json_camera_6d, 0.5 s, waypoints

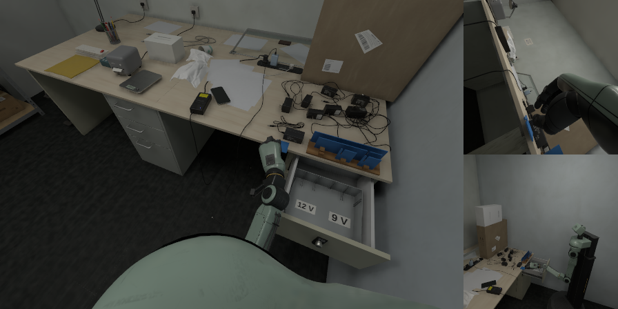R 179 -22 831, 42 -23 88, -34 -94 -8, 11, tips 20 41 147, 30 72 149, 8 72 149, -13 48 78. Base. Head -18 52. Camera 858, 0 -62 -79
{"arm": {"position": [0.179, -0.022, 0.831], "rotation": [-0.843, 0.265, 0.467, -0.339, -0.937, -0.080], "gripper": 0.011, "thumb": [0.020, 0.041, 0.147], "index": [0.030, 0.072, 0.149], "middle": [0.008, 0.072, 0.149], "ring": [-0.013, 0.048, 0.078]}, "base": [0.000, 0.000, 0.000], "head": [-0.314, 0.904]}

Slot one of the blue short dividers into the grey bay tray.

{"arm": {"position": [0.162, -0.004, 0.850], "rotation": [-0.830, -0.146, 0.539, -0.088, -0.919, -0.384], "gripper": 0.021, "thumb": [0.019, 0.036, 0.148], "index": [0.031, 0.075, 0.150], "middle": [0.008, 0.076, 0.150], "ring": [-0.013, 0.049, 0.080]}, "base": [0.000, 0.000, 0.000], "head": [-0.314, 0.904]}
